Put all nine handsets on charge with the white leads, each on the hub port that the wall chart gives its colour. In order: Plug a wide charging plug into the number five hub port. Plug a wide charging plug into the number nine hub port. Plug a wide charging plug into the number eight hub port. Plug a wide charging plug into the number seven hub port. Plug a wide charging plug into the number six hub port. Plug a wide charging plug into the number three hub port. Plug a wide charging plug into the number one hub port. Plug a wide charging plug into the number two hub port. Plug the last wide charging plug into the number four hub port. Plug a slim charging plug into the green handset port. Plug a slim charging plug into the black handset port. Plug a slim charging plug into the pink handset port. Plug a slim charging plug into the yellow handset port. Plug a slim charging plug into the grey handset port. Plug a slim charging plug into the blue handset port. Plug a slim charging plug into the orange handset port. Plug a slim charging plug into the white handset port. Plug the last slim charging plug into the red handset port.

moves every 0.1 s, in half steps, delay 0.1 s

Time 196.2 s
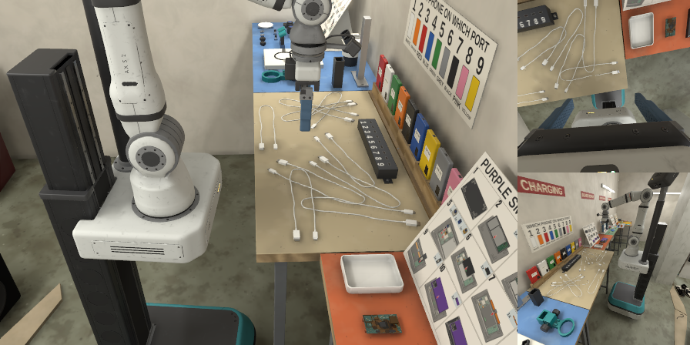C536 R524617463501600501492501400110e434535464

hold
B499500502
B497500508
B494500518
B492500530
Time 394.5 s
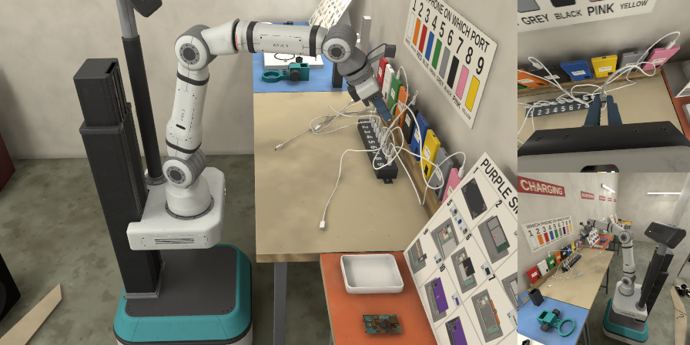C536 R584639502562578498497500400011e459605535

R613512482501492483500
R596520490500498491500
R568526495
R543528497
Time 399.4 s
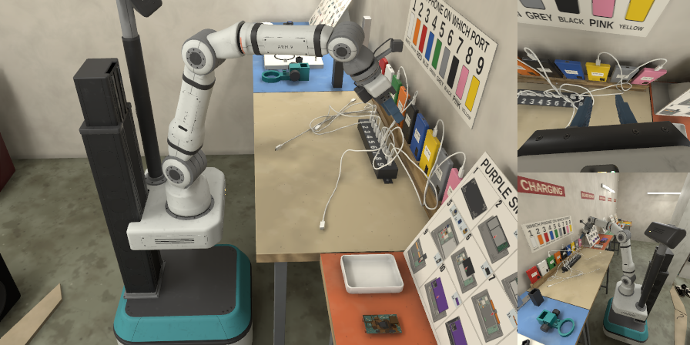C536 R581634493558581498518485403042e464607531

R425494451471470542500
R427502448469470541500
R428508446469470541500
R430516445468470543500
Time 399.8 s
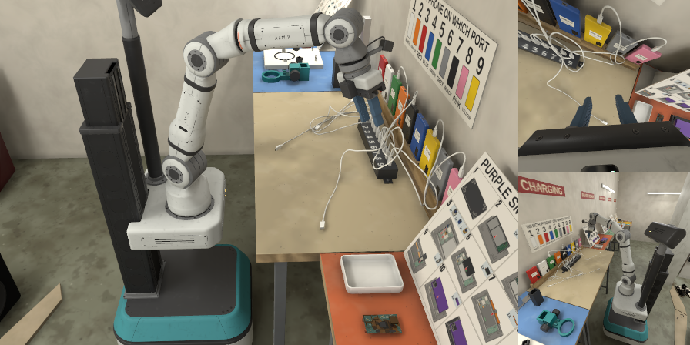C536 R563633482531594486548472417042e466608529

R436524443468472543500
R439536445468472543500
R443544446469470541500
R449554453469470541500
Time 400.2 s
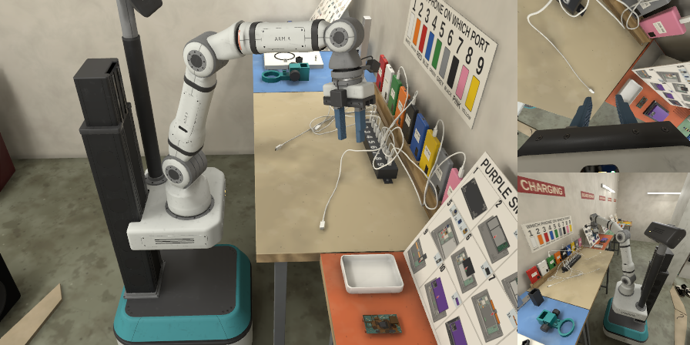C536 R550640470508594468572472436042e465607529

R456564456468470543500
R465574465468470543500
R472582470469470541500
R478592475470470539500
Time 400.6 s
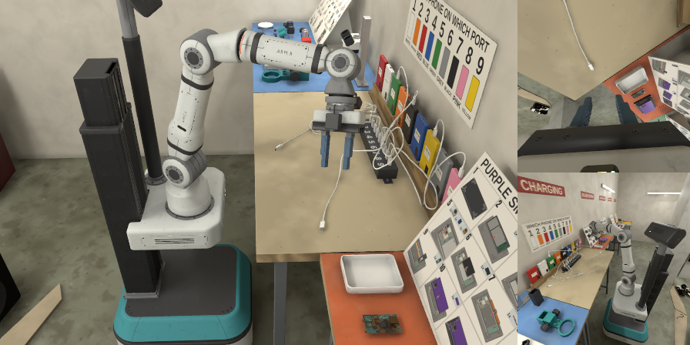C536 R543654463492586449588483457042e463607531

R482604477473472536500
R488606484479480528500
R491598490486488518500
R494580493492492508500
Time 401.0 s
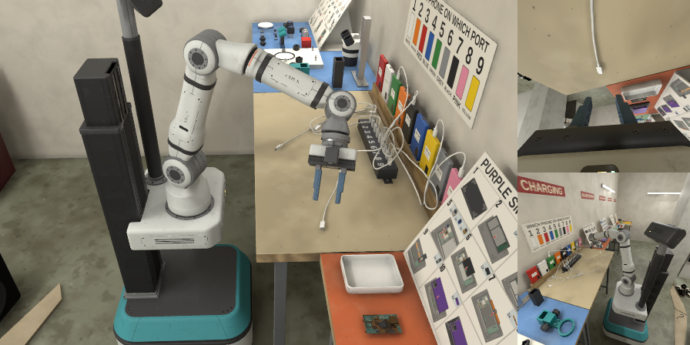C536 R539675458484572433597498474042e465607531

R497560497498496504500
R498534499
R500514500
hold
